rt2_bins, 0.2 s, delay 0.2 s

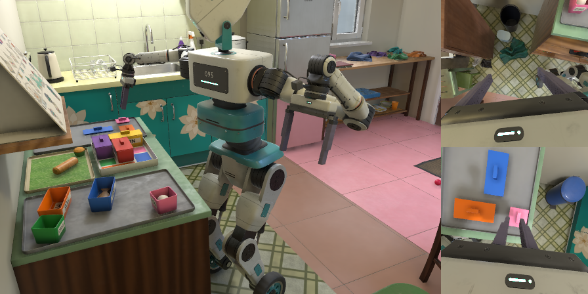R 146 -726 98, 24 -8 -97, -33 -94 -1, 28. L 225 499 221, 26 0 -97, 0 -100 0, 128. Base. Camera 1091 1087 675, -62 -68 -39, -73 68 -2

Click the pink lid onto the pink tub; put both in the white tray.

0 128 127 128 129 129 128 200 128 128 128 128 128 128 0 128 128 128
